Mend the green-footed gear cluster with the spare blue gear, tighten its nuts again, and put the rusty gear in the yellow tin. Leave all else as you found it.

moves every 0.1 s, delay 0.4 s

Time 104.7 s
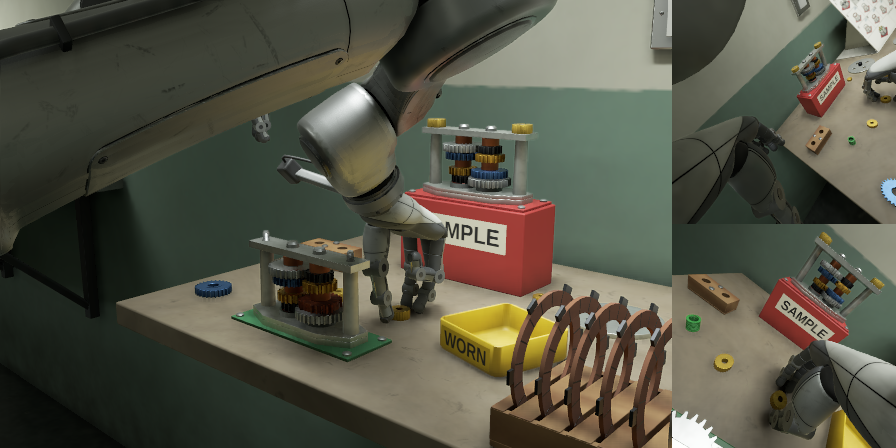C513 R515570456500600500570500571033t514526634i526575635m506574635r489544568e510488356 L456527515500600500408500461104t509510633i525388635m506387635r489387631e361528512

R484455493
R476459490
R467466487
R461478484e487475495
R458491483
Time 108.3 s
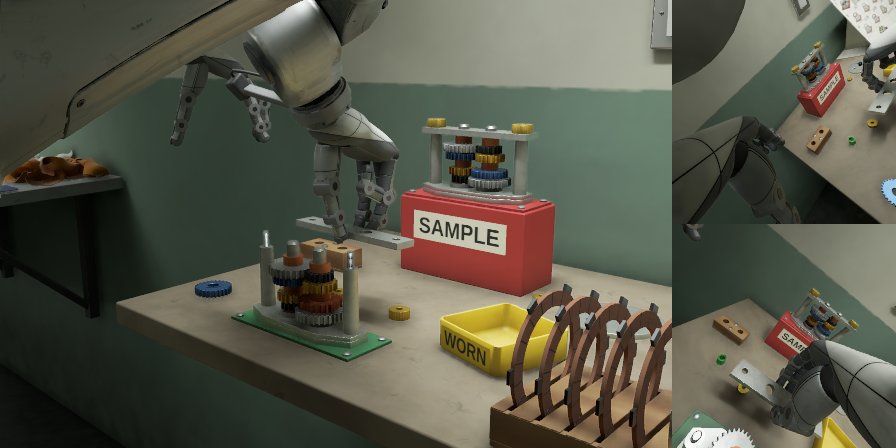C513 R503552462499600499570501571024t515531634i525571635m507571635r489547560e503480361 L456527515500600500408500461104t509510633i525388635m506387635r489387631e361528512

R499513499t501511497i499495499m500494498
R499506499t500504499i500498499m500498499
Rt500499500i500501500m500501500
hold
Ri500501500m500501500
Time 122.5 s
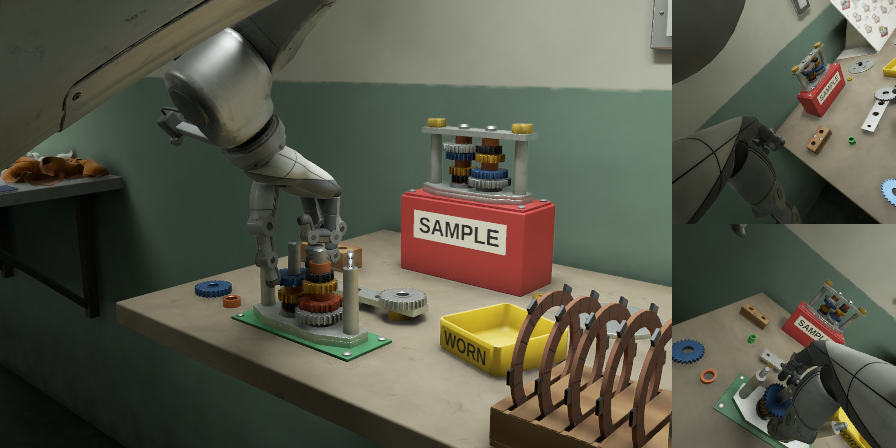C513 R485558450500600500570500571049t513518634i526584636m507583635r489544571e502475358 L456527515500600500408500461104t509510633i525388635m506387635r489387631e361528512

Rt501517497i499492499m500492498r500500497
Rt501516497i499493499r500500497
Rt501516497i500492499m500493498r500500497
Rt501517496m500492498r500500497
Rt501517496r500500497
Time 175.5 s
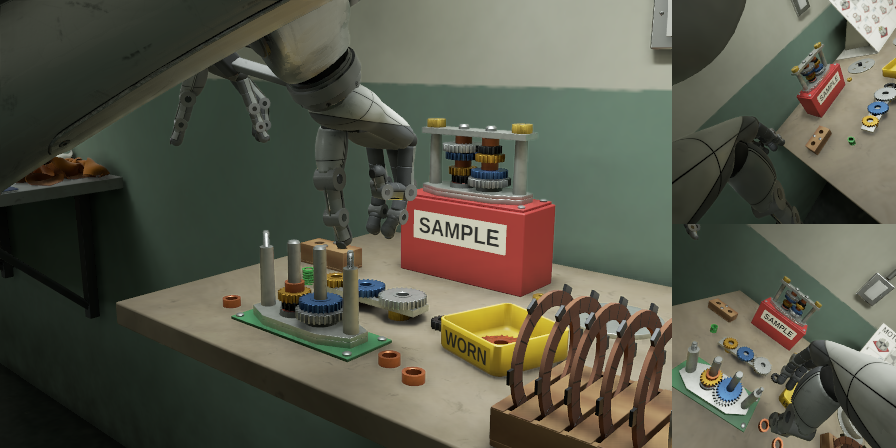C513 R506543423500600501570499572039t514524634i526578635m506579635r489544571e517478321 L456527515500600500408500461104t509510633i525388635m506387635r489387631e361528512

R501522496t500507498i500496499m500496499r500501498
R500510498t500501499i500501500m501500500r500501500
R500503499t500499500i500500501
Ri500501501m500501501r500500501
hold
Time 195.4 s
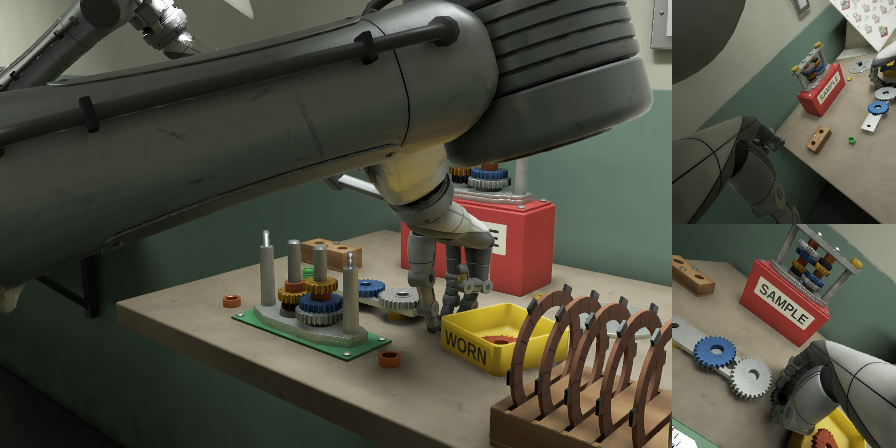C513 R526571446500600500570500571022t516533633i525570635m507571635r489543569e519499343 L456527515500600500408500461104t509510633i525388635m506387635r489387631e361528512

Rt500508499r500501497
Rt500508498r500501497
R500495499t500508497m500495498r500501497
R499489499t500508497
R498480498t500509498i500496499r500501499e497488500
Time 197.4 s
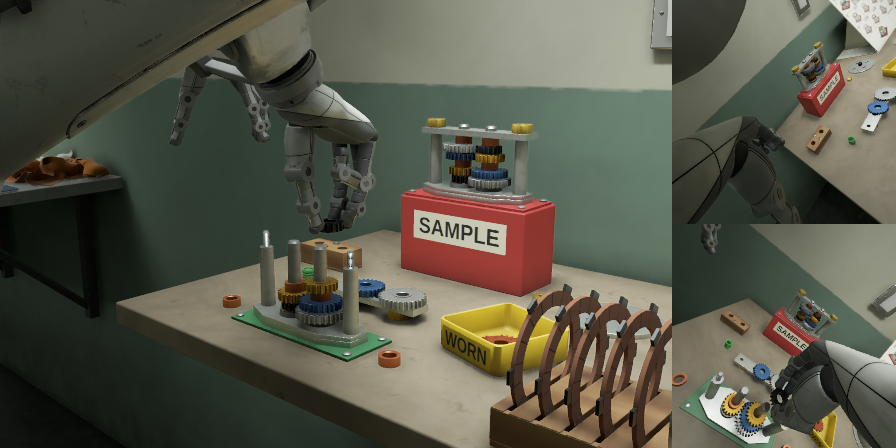C513 R493543442500600500570500571021t516532634i525569635m507570635r489546560e509475345 L456527515500600500408500461104t509510633i525388635m506387635r489387631e361528512

Rt500510498
Rt500510497
R500501499t500510497
R500505499t500510497
R500508499t500510497
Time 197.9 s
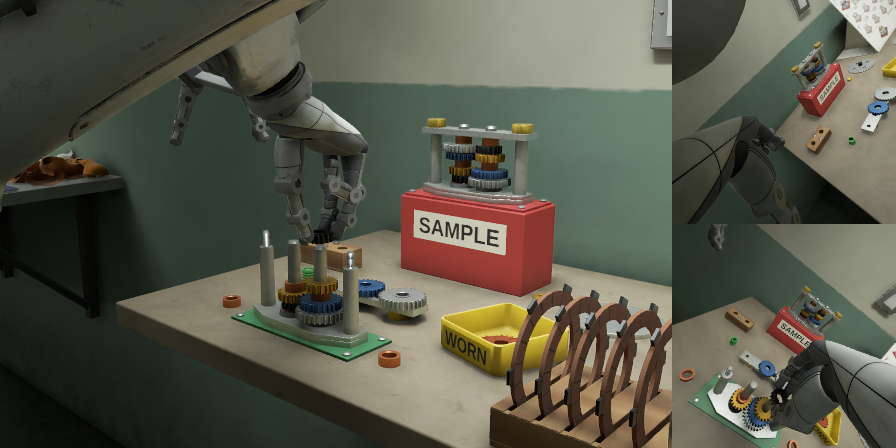C513 R492544442500600500570500571021t516532634i525569635m507570635r489546560e509475345 L456527515500600500408500461104t509510633i525388635m506387635r489387631e361528512

R499508499t500510497
R499510498t500510497
R500516498t500510497
R500517499t500510498
R500513499t500510498
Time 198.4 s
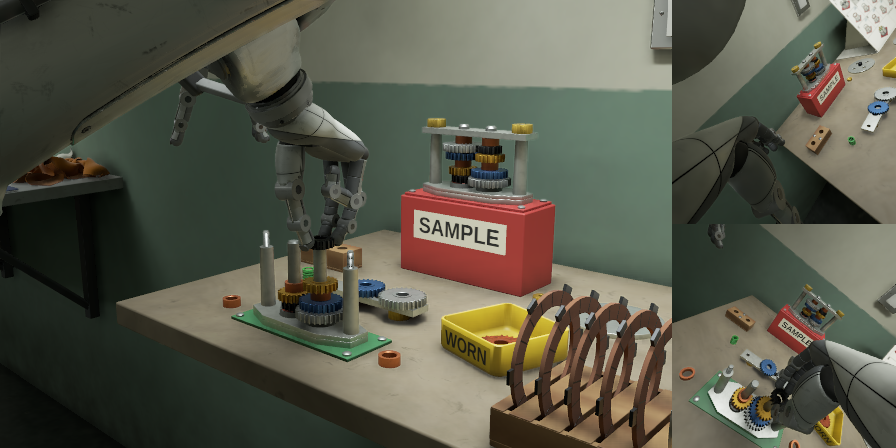C513 R492546442500600500570500572021t516532634i525569635m507570635r489546560e510476346 L456527515500600500408500461104t509510633i525388635m506387635r489387631e361528512

R499507499t500510497
Rt500510497m499495498
Rt500510497
R500499498t500510497
Rt500510497
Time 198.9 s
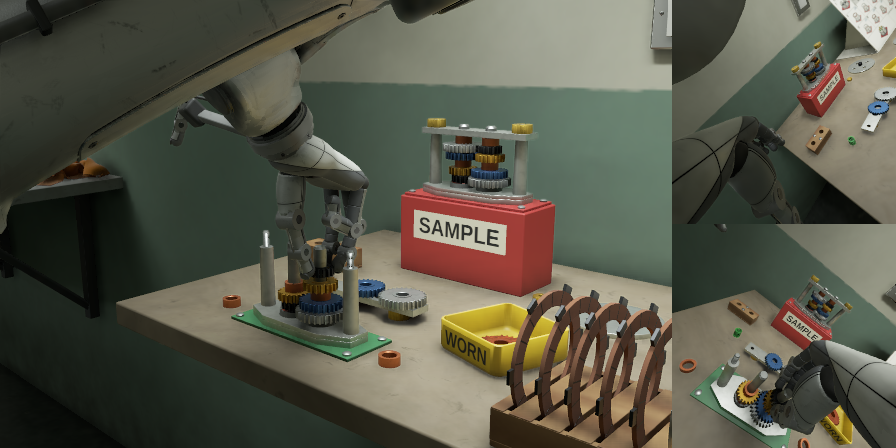C513 R492554442500600500570500571021t516532634i525569635m507570635r489546560e511480348 L456527515500600500408500461104t509510633i525388635m506387635r489387631e361528512

Rt500510497
Rt500507498i500497499m500496498
Rt500502500i500499500m500499500
Rt500499500i500501500m500501500
hold
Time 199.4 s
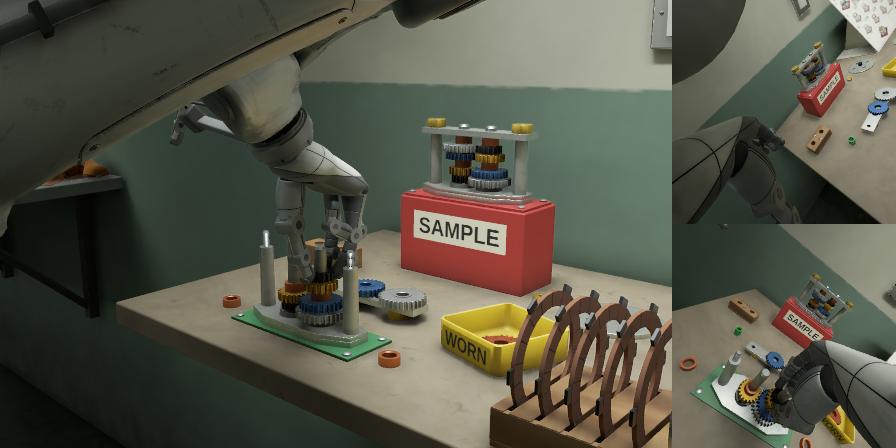C513 R492555442500600500570500572021t516532634i525569635m506570635r489546560e511480348 L456527515500600500408500461104t509510633i525388635m506387635r489387631e361528512

Ri500501500m500501500
Rt500499500i500501500m500501500
Rt500497500i500503500m500503500
Rt499496500i500504500m500504500
Rr500499503
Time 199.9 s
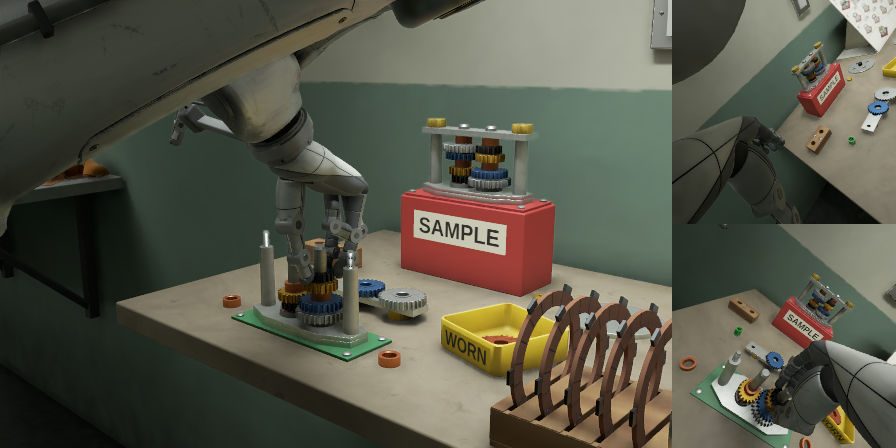C513 R492555442500600500570500571024t515531634i526571635m506571635r489546560e511480348 L456527515500600500408500461104t509510633i525388635m506387635r489387631e361528512

R499498499t500498500i500502500m500502500r500499506
R499493499t500498500i500501500r500499506
R499486499i500501500r500499506
R500476499r500499505
R501469497t500501500i500499500m500498500r500499505
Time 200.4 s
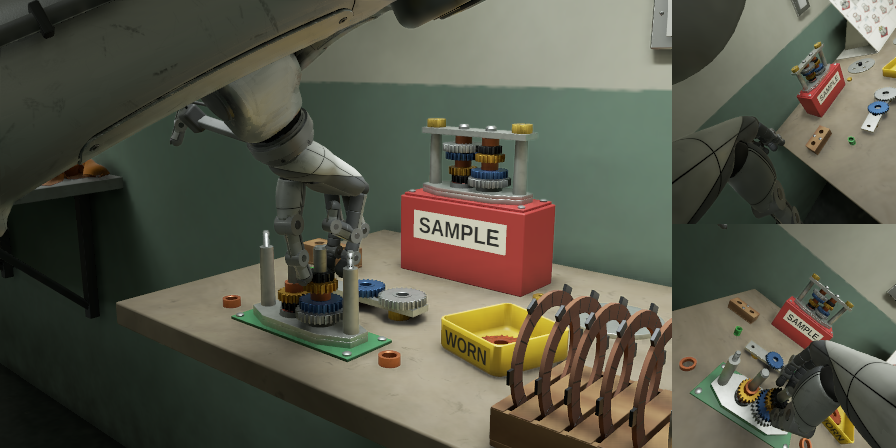C513 R492555442500600500570500571032t515527634i526574635m506575635r489546561e511480348 L456527515500600500408500461104t509510633i525388635m506387635r489387631e361528512

R507470490t500502500i500499500m500499500r500499503
R516476482t500506499i500497500m500497499r500500499
R525489473t500501500i500499500m500499500r500499500e510497468
R530503467t500502500i500499500m500498500r501500500
R527518469t500498501m500500501r500500501
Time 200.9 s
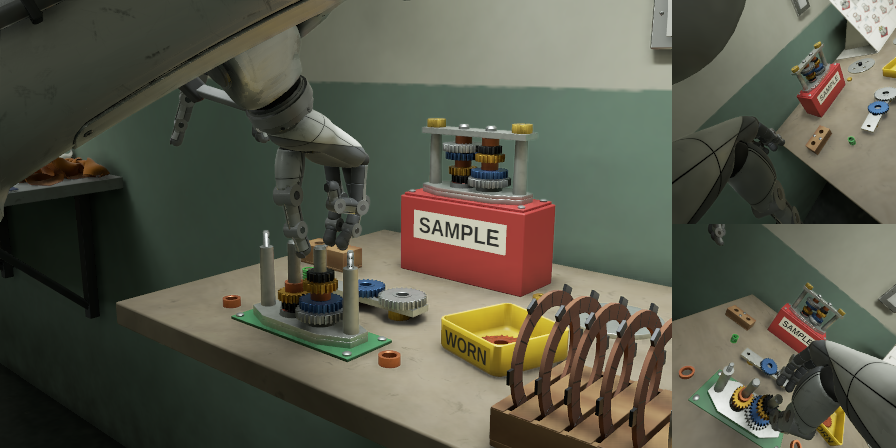C513 R492546442500600500570500572034t514525634i526576635m506575635r489544570e510476345 L456527515500600500408500461104t509510633i525388635m506387635r489387631e361528512

R522531475t500501500i500499500m500499500
R515540483t500499500i500500501m500501500
R509542489i500500501
R504535493i500501500
R501525497i500500499
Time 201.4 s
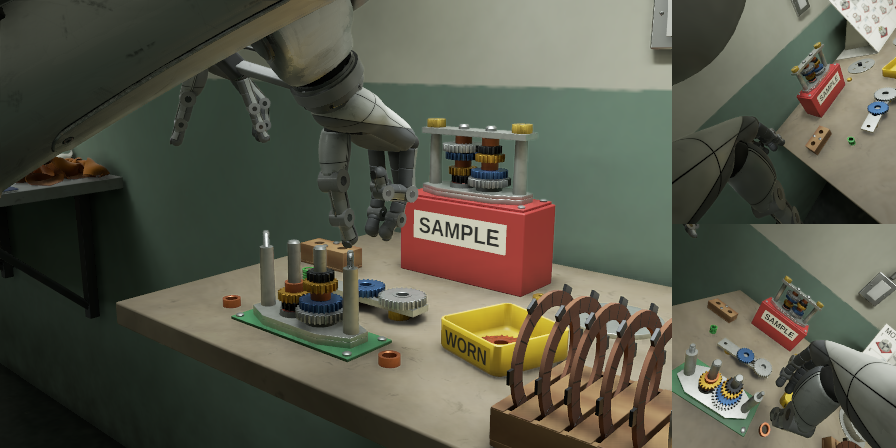C513 R506545427500600500570500572029t515528634i526573635m506573636r490543571e517479326 L456527515500600500408500461104t509510633i525388635m506387635r489387631e361528512

R500514498
R500506499
hold
hold
hold
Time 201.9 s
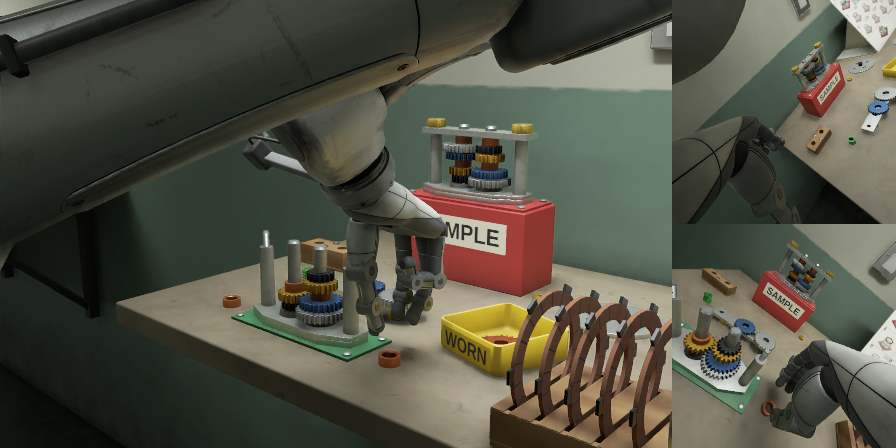C513 R510563423500600500570500572030t515528634i526574635m506574635r489543571e520487326 L456527515500600500408500461104t509510633i525388635m506387635r489387631e361529512

R498505498
R498511498
R499513498
R499512498t500501500i500499500m500498500
R499507499t501504500i500496500m500495500
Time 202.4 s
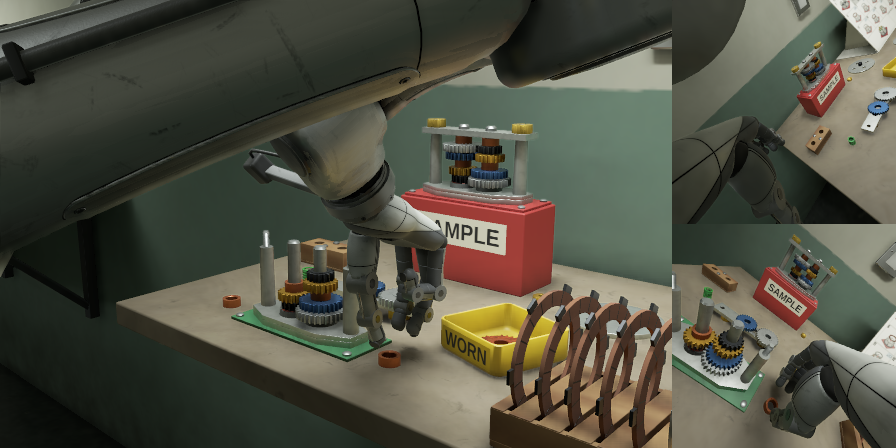C513 R510565423500600500570500571030t515528634i526573635m506574635r489543571e521488326 L456527515500600500408500461104t509510633i525388635m506387635r489387631e361528512

R499502499
Ri500496500m500495500
Rt500503500i500496500m500496500
Ri500496500m500495500
Rt500503500i500496500m500495500
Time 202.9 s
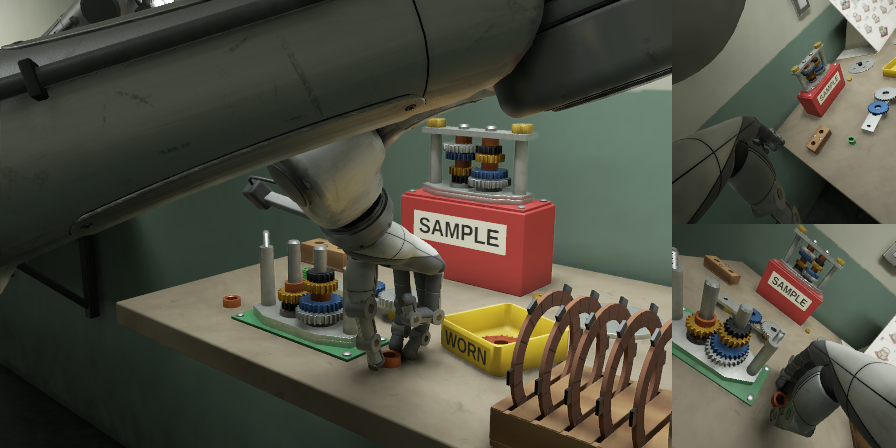C513 R509571423500600500570500571023t515531634i526570635m506570635r489543571e521491327 L456527515500600500408500461104t509510633i525388635m506387635r489387631e361528512

Rt500498500i500496500m500500499
Ri500496500m500501499
Ri500498500
Rt501506499m500496500
Rt501510498i499500499m500495499r500500497
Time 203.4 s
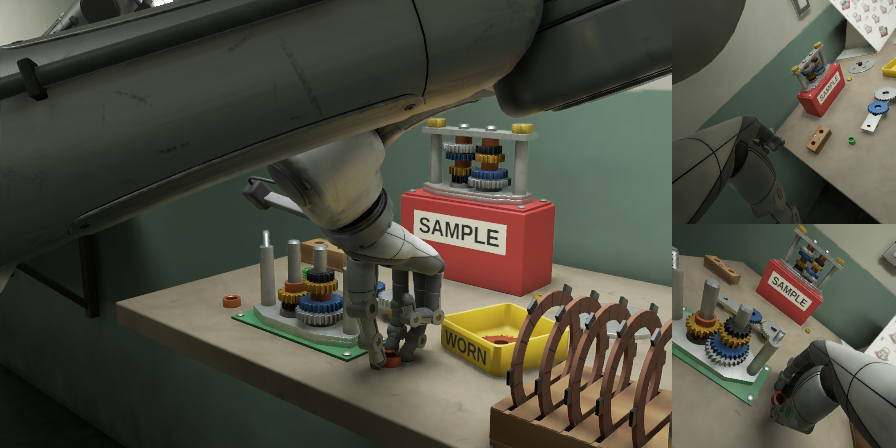C513 R509570423500600500570500571017t516532634i526565635m506565636r489543571e521491327 L456527515500600500408500461104t509510633i525388635m506387635r489387631e361528512

Rt501507499m500496499
Rt500506499i499498499r500500497
Rt500507498i500496499m500496498r500500497
Rt500508498r500500497
Rt500508498r500500497
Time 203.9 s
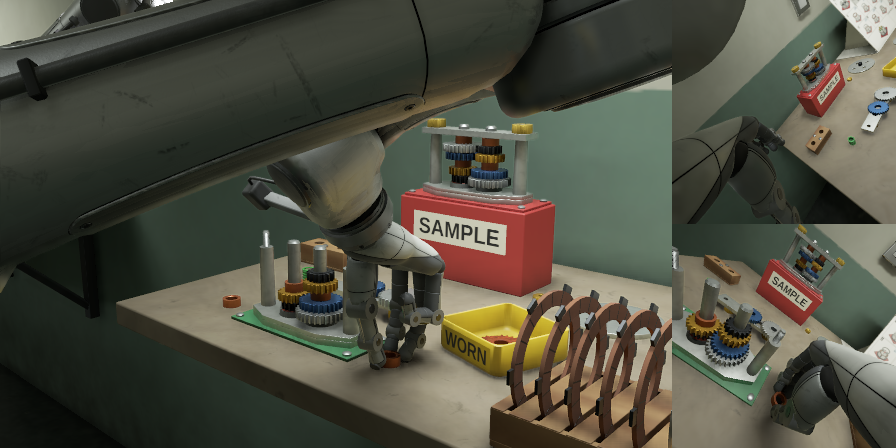C513 R509571423500600500570500571016t516533634i526565635m506565635r489544570e521491327 L456527515500600500408500461104t509510633i525388635m506387635r489387631e361528512

Rt500507498i499497499r500501497
R499495499
R499488499t500507498r500501497
R499477499
R498467500
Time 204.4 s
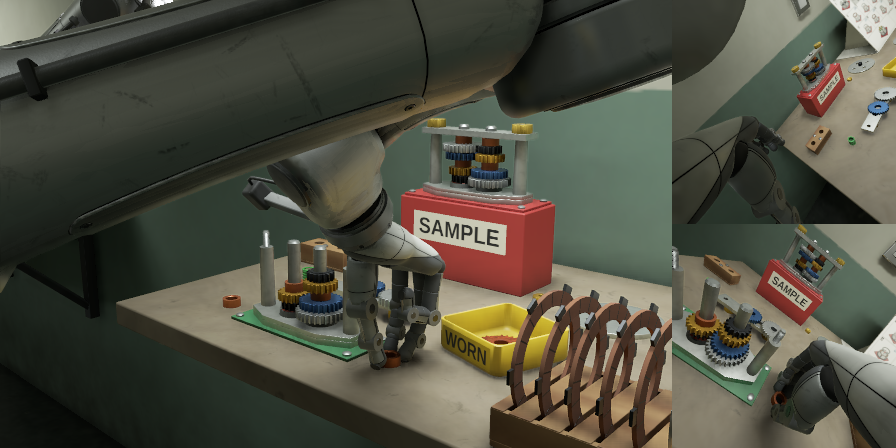C513 R509571423500600500570500571015t516533634i526564635m507564635r489544564e521491327 L456527515500600500408500461104t509510633i525388635m506387635r489387631e361528512

R495457504t500507498r500502499
R492450508e489474503
R485452516t500507499e486474513
R478459523t500507499
R471475531t500508499
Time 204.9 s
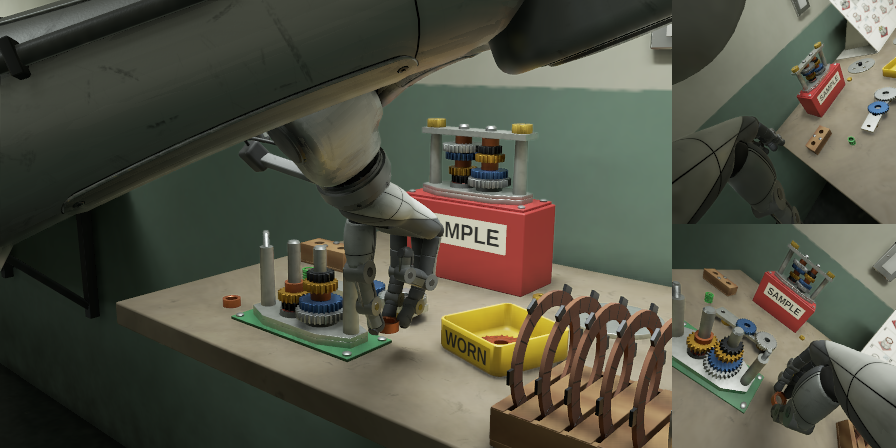C513 R508557424500600500570500571016t516533634i525564635m507564635r489545561e519484325 L456527515500600500408500461104t509510633i525388635m506387635r489387631e361528512

R469492534t500508498
R475507527t500508498
R484514516t500508498
R493510505t500507498
R498503500t500507498
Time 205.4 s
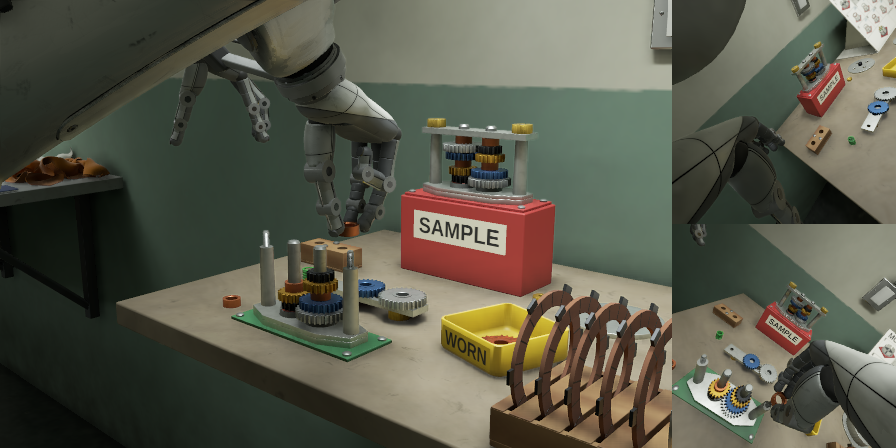C513 R496540438500600500570501571015t516533634i525564635m507564635r489547561e511474340 L456527515500600500408500461104t509510633i525388635m506387635r489387631e361528512

Rt500507498
Rt500508498
Rt500508498
R500504498t500508498
R500508498t500508498
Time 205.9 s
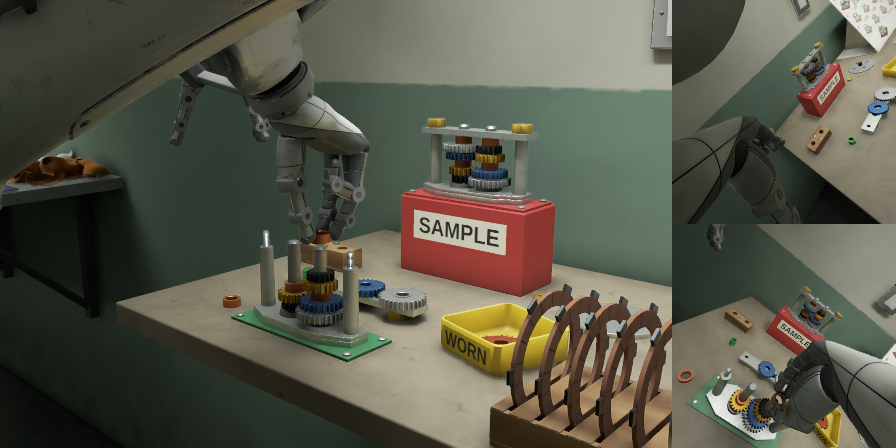C513 R492544443500600500570500571015t516533634i525564635m507564635r489547561e509475346 L456527515500600500408500461104t509510633i525388635m506387635r489387631e361528512

R499511498t500508498
R499512499t500508498
R500512499t500508498
R500511499t500508498
R499506499t500508498
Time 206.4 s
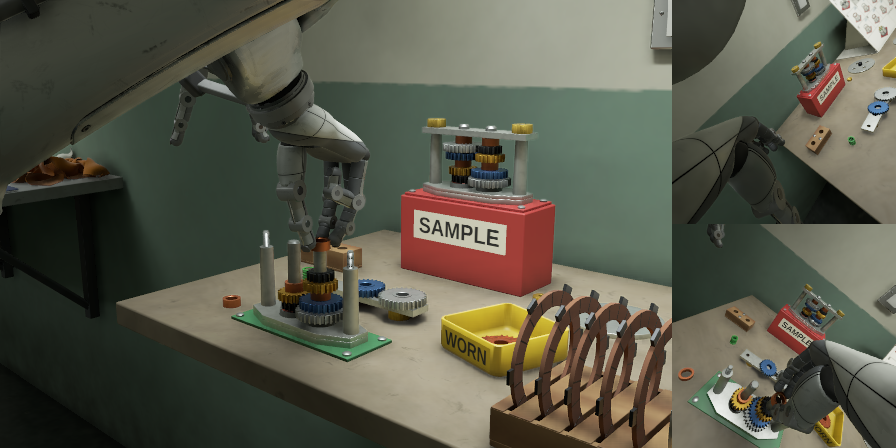C513 R492547443500600500570500572015t516533634i525564635m507564635r489547561e510477346 L456527515500600500408500461104t509510633i525388635m506387635r489387631e361528512

Rt500508498i500498500
Rt500508498
Rt500507498
Rt500505499m500497499
Rt500502500i500499500m500499500
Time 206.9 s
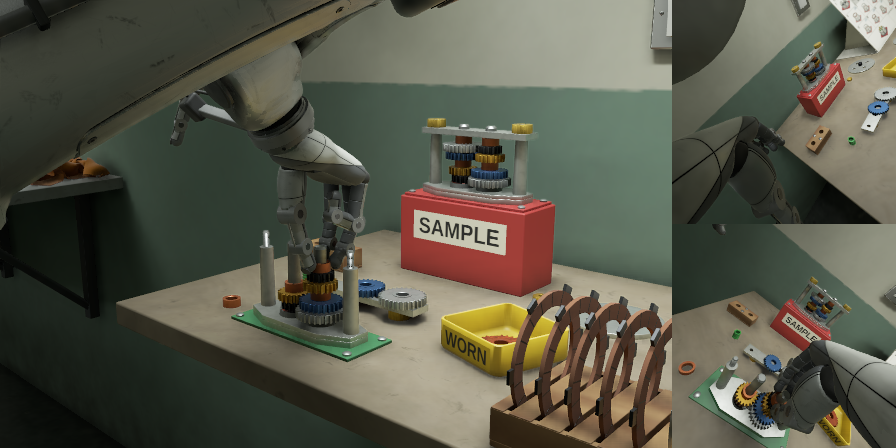C513 R492552443500600500570500572016t516533634i526564635m507564635r489547561e511479347 L456527515500600500408500461104t509510633i525388635m506387635r489387631e361528512

Rt500499500i500501500m500501500
R500500498
Rt500499500i500501500
Rt500499500i500502500m500501500
Rt500497500i500503500m500503500
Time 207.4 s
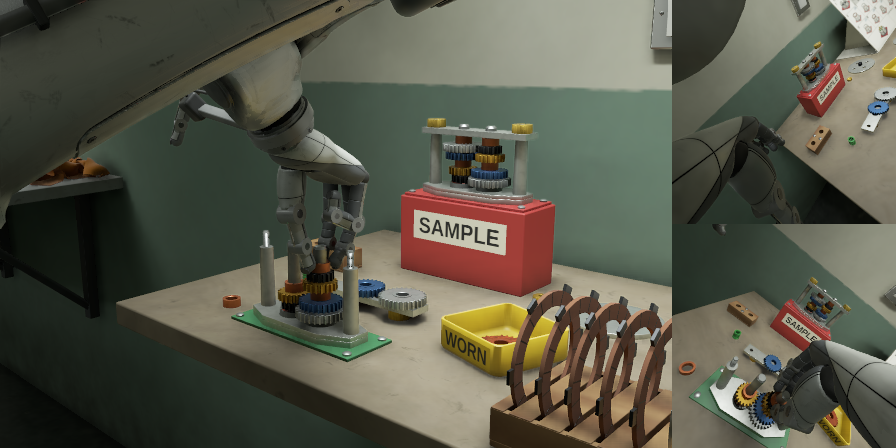C513 R492552443500600500570500572017t516532634i526565636m507565635r489547561e511479347 L456527515500600500408500461104t509510633i525388635m506387635r489387631e361528512

Rt499495500i500508500m500507500r500499503
Rt499496500r500498506
Rt500499500r500497507
R499498499r500498506
R499494499r500499504
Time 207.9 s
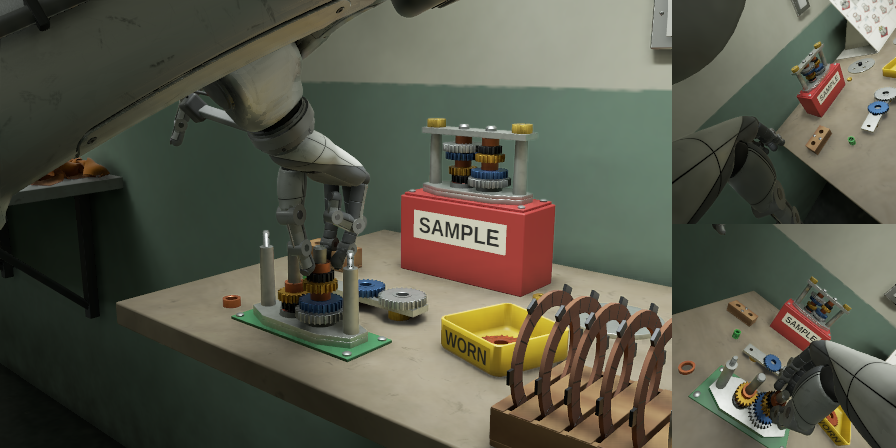C513 R492552443500600500570500571022t515530634i526568636m507568635r489547561e511479347 L456527515500600500408500461104t509510633i525388635m506387635r489387631e361528512

R500488499r500500503
R500481499
R501477501t500499500i500501500m500502500
R506476511t499496500i500504500m500505500
R513480523t499492500i500508500m500508500
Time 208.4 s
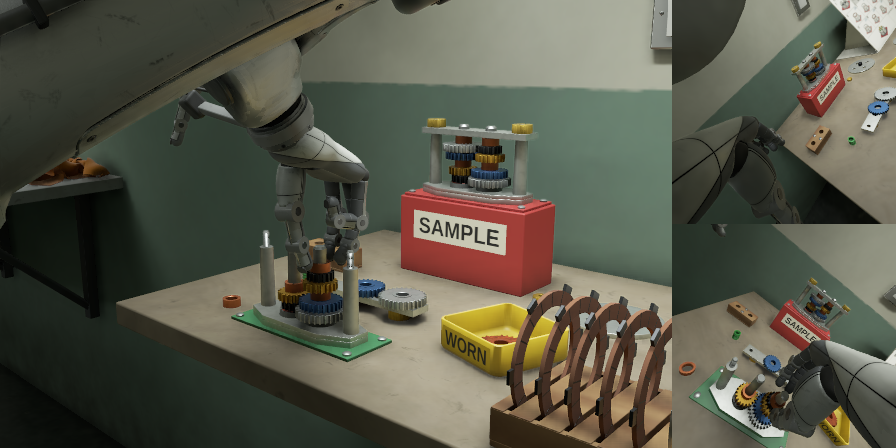C513 R492550443500600500570500571030t515528634i526574636m507573635r489543570e510478347 L456527515500600500408500461104t509510633i525388635m506387635r489387631e361528512

R520494535t498490500i500510500m500510500
R524509541m500508500
R521527536
R516539526
R509538513
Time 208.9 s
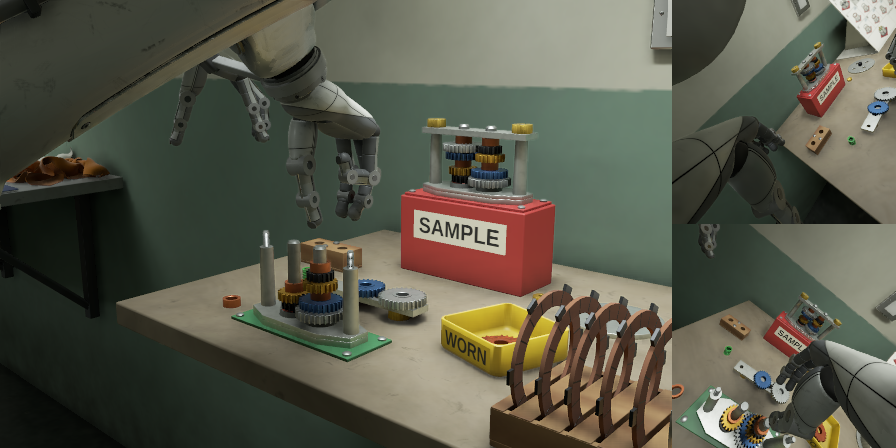C513 R498540452499600499570501572045t514520634i526581636m507581635r489544571e508478352 L456527515500600500408500461104t509510633i525388635m506387635r489387631e361528512

R503530504
R499518500
R499507499
R500501499
R500500499
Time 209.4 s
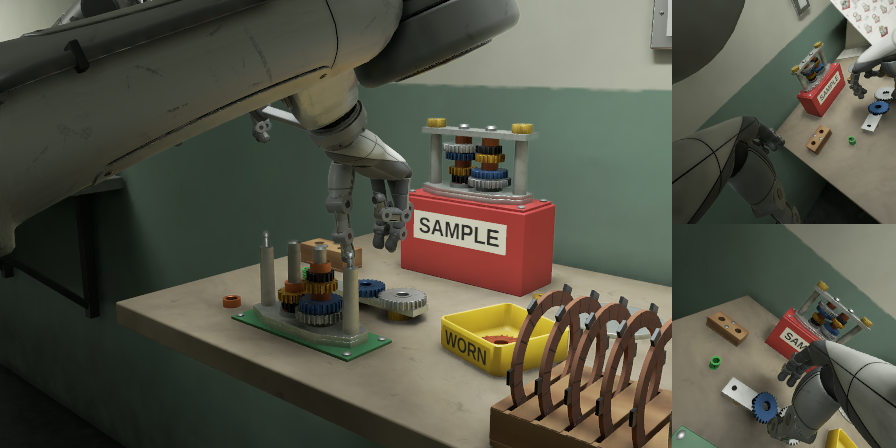C513 R506556465499600499570501571053t513517634i526585636m507586635r489544571e507489362 L456527515500600500408500461104t509510633i525388635m506387635r489387631e361528512

hold
hold
hold
R499505498
R499511498
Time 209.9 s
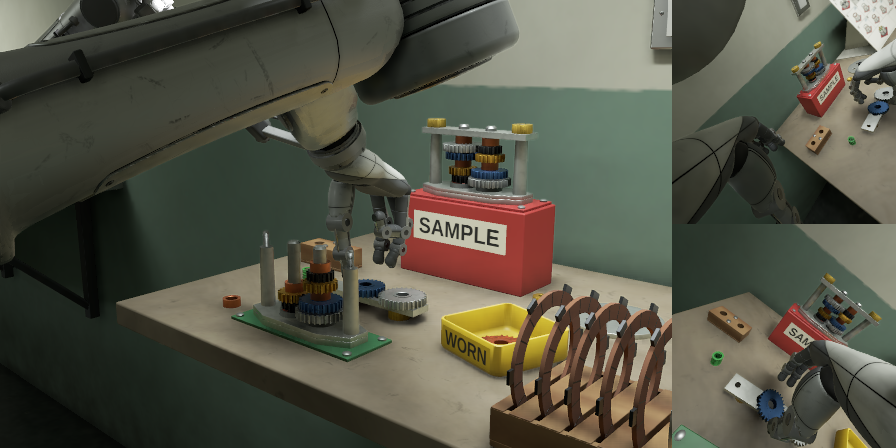C513 R505560465500600500570500571053t513517634i526585636m507586635r489544571e507491363 L456527515500600500408500461104t509510633i525388635m506387635r489387631e361528512

R499514498
R499513499t501503500i499497500m500498500
R499509499t501506500i499494500m500495500
hold
Rt500501500i500499500m500499500
Rt500505499i500497499m500498499r500500499
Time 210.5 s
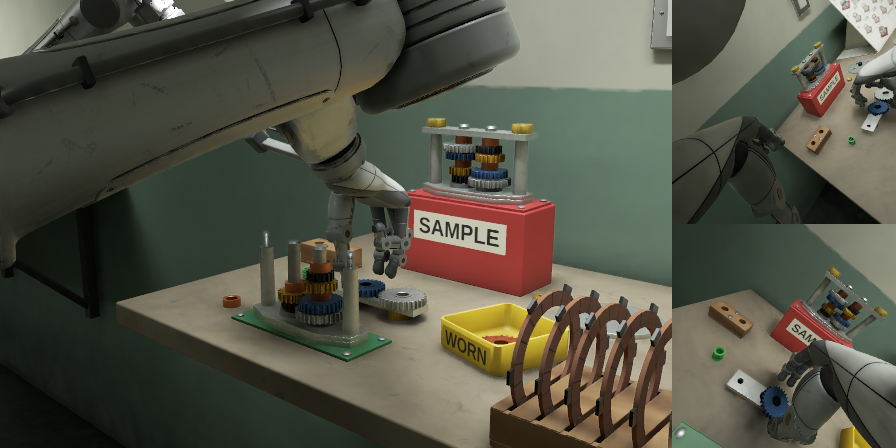C513 R505565465500600500570500571053t513517634i526585636m507586635r489544571e508494363 L456527515500600500408500461104t509510633i525388635m506387635r489387631e361528512

Rt501511498i500494499m500495499r500500497
Rt501518496i499491498m500492498
Rt501517496i499491498r500500497
Rt501516496i499490498m500493498r500500497
Rt501516497r500500497
Rt501515497r500500497
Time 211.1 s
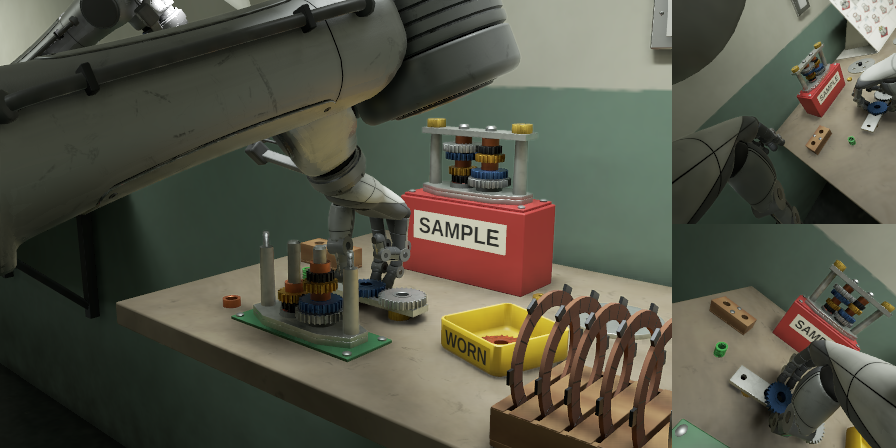C513 R505566465500600500570500571040t514524634i526579635m507580635r489544569e508495363 L456527515500600500408500461104t509510633i525388635m506387635r489387631e361528512

Rt501516497r500501497
Rt501516497r500501497
Rt501516497r500501497
Rt501516496r500501498
Rt501516496r500501498
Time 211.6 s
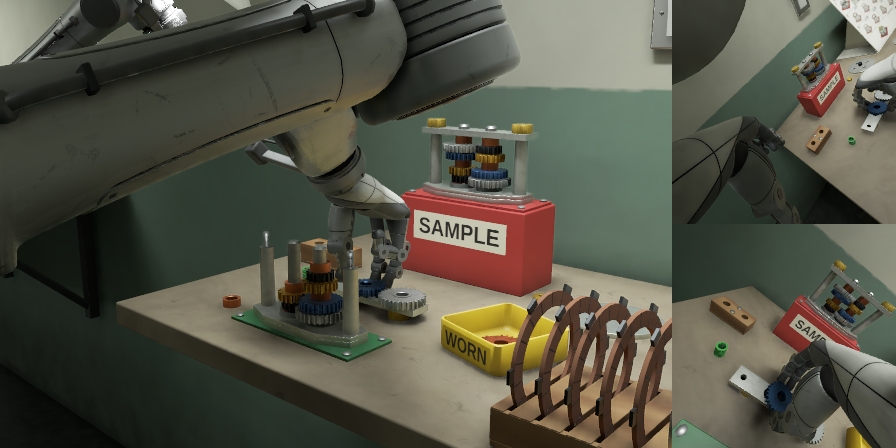C513 R505566465500600500570500571039t514524634i526579635m507579634r489544565e508495363 L456527515500600500408500461104t509510633i525388635m506387635r489387631e361528512

Rt501516496r500501499
Rt501516496r500501499
Rt501516496
Rt501516496
Rt501516497
R499496498t501516497
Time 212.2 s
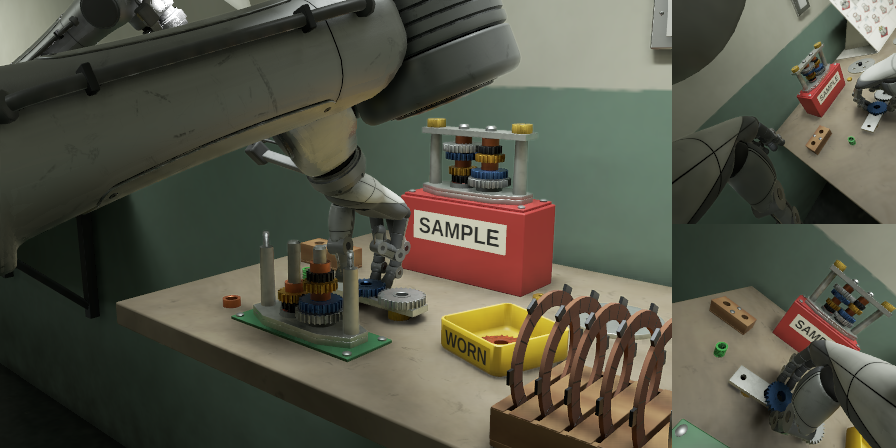C513 R505566465500600500570500571038t514524634i526579635m507579634r489546560e508495363 L456527515500600500408500461104t509510633i525388635m506387635r489387631e361528512

R499491498t500516497
R498483498t501516496
R497476497t501516496
R492468493t500516496
R485461488t500516496
R477460482t500516496
R472464478t500516496
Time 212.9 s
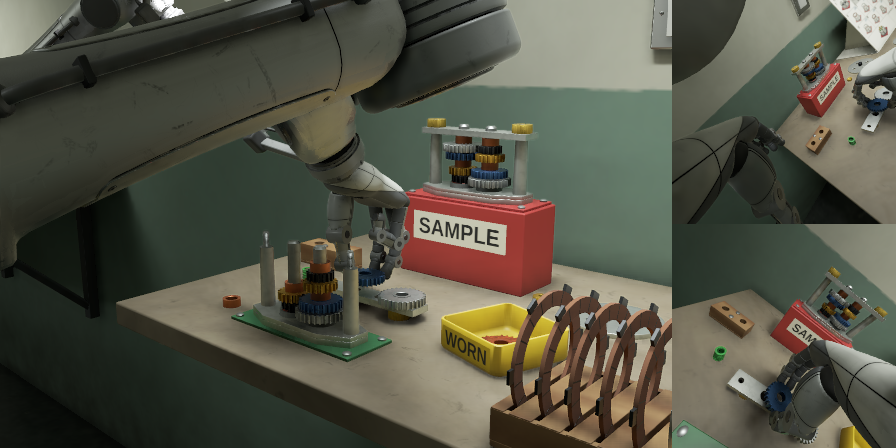C513 R505560464500600500570500572038t514524634i526579635m507579634r489546560e508491362 L456527515500600500408500461104t509510633i525388635m506387635r489387631e361528512

R469474476t500516496
R468485475t500516496e494480491
R474497480t500516496e495487495
R483508488t500516496
R492512494t500516497
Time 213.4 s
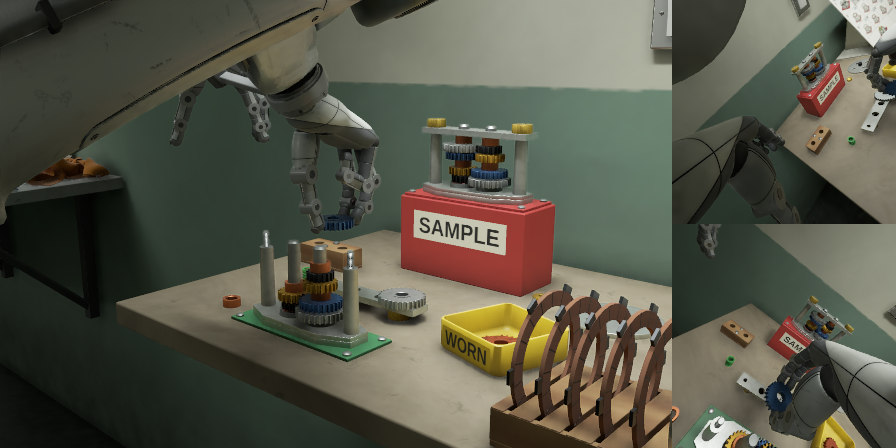C513 R492542455500600501570499572038t514524634i526579635m507579634r489546560e505477356 L456527515500600500408500461104t509510633i525388635m506387635r489387631e361528512

Rt500516497
R499501498t500516496
Rt500516496
Rt500516496
R500501498t500516496
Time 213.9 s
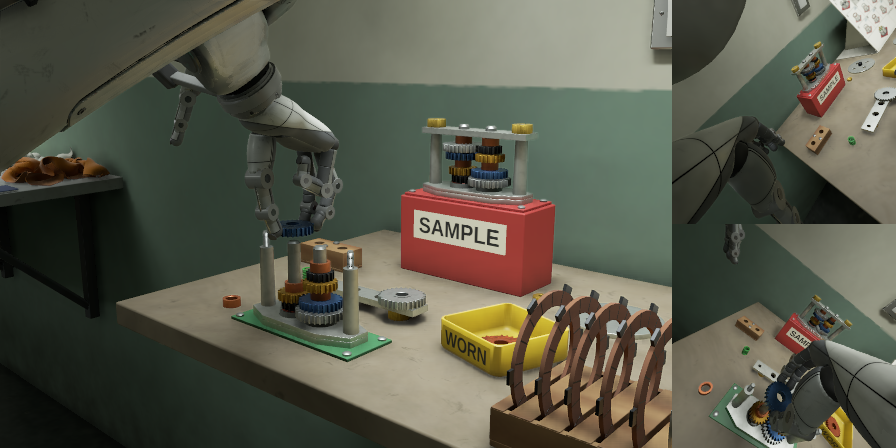C513 R484545450500600500570500571039t514524634i526579635m507579634r489546560e504474354 L456527515500600500408500461104t509510633i525388635m506387635r489387631e361528512

R500505498t500516496
R500509498t500516496
R499511499t500516496
R499514498t500515497
R499520498t500515497
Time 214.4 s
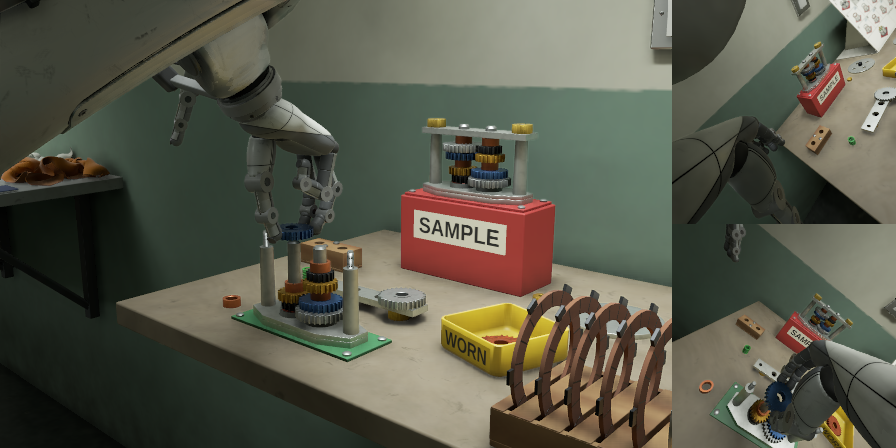C513 R484546449500600500570500572038t514524634i526579635m507579634r489546560e505475354 L456527515500600500408500461104t509510633i525388635m506387635r489387631e361528512

R499520498t500515497
R499516498t500515496
R499509498t500516496
Rt500516496
Rt500515497
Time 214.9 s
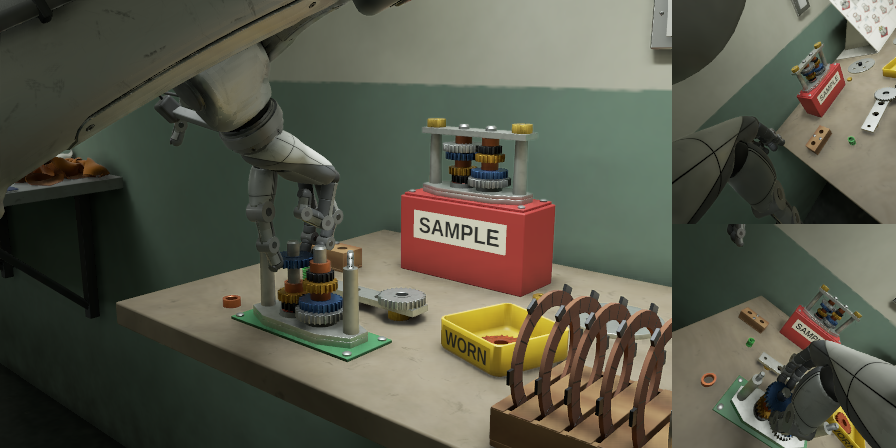C513 R484555449500600500570500572039t514524634i526579635m507579634r489546560e506479357 L456527515500600500408500461104t509510633i525388635m506387635r489387631e361528512

Rt500515497
Rt500515497
Rt500508498i499495499m500496499
Rt500501500i500501500m500500501
Rt500499500m500501500
hold
Rt500499500i500501500m500501499
Rm500501500
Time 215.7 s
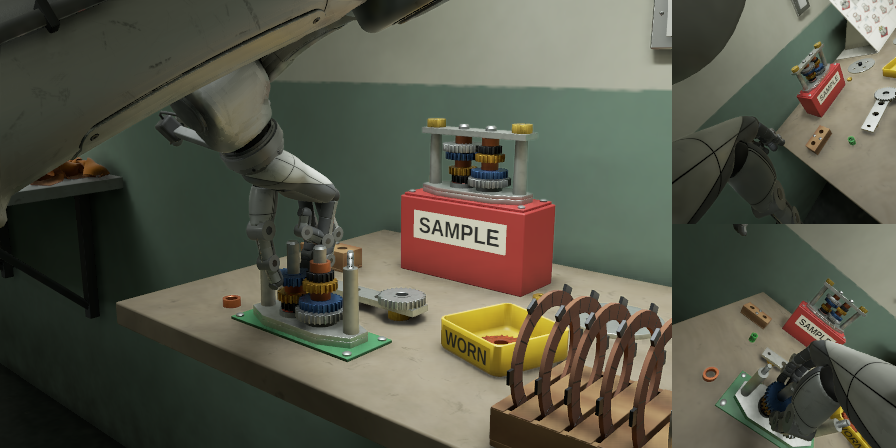C513 R484558449500600500570500571039t514524634i526579635m507579635r489546560e506481357 L456527515500600500408500461104t509510633i525388635m506387635r489387631e361528512

Rt499495500i500505500m500505500r500500501
Rt499494500r500498505
R500500499i500503500r500497507
Rr500497507
Rr500499506
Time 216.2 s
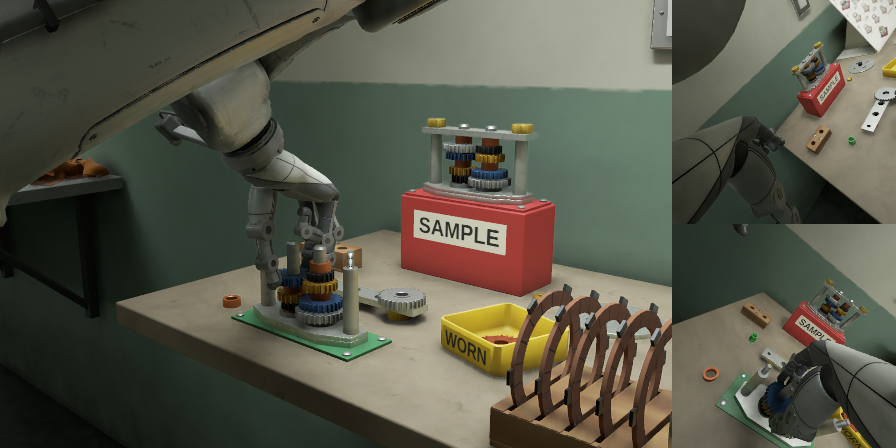C513 R484558449500600500570500572045t514521634i526582635m507582635r489546560e506481357 L456527515500600500408500461104t509510633i525388635m506387635r489387631e361528512

R500500499
hold
Rr500500501
Rr500500501
Rr500500502
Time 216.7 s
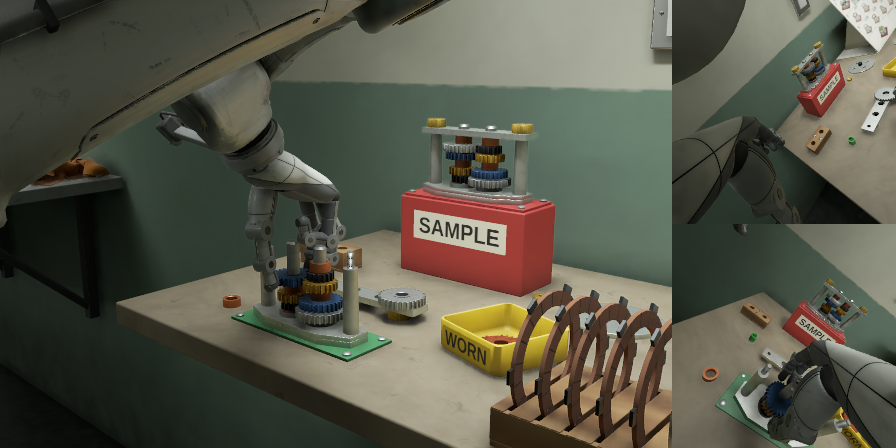C513 R484558449500600500570500572053t513516634i526585635m507586635r489543570e506481357 L456527515500600500408500461104t509510633i525388635m506387635r489387631e361528512

R499498498
R499492498
R500483499
R500470499
R501461499t500498500i500502500m500502501r500500499
R511464500t499495500i500505500m500505501
R523473503
R536486506
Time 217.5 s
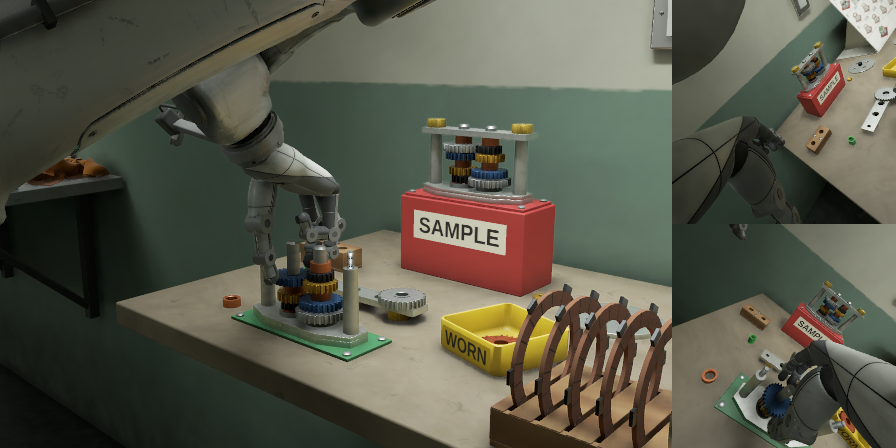C513 R485555449500600500570500572053t513516634i526585635m507586635r489543572e506479356 L456527515500600500408500461104t509510633i525388635m506387635r489387631e361528512

R544498508
R545510508
R541520506
R533530505
R524537503
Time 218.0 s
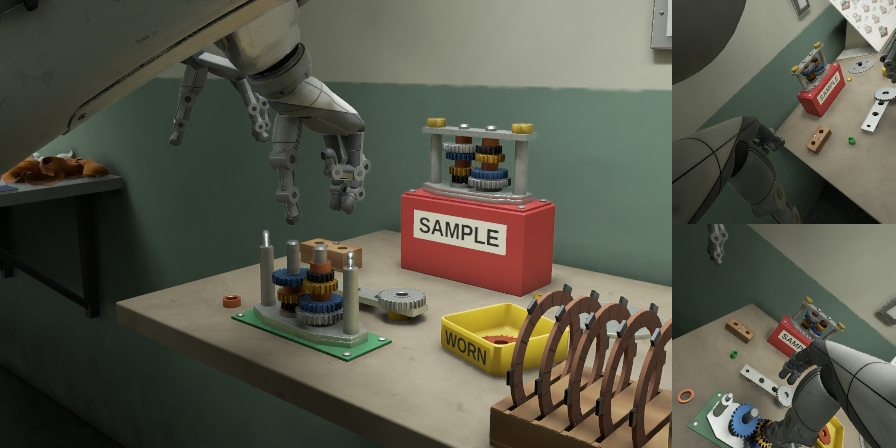C513 R496540452499600500570501572063t512512634i526590635m507591636r489543571e508477351 L456527515500600500408500461104t509510633i525388635m506387635r489387631e361528512

R513534501
R504525500
R500513499
R499505499
hold
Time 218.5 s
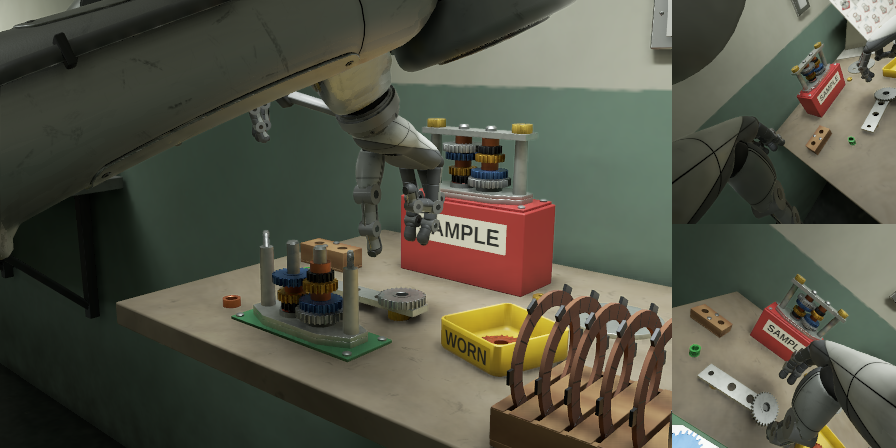C513 R515554455499600500570501572063t512512634i526590635m507591636r489543571e513490351 L456527515500600500408500461104t509510633i525388635m506387635r489387631e361528512

hold
R499500498
hold
R500499499
hold
